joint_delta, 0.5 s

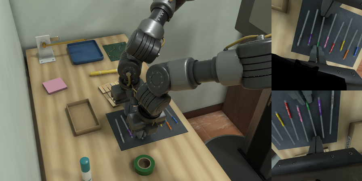R joints 93 -12 -128 47 -66 26 59, 627 -44 23, 1 -8 -100, 100 7 0, 1. L joints 95 9 -125 71 -43 20 75, 619 67 17, 2 -28 -96, -100 -7 0, 4. Torso joints 695. Camera 879 660 721, -29 -72 -63, -93 36 2

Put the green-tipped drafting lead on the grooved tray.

R517590524590503455488499 L500500500501500500500501
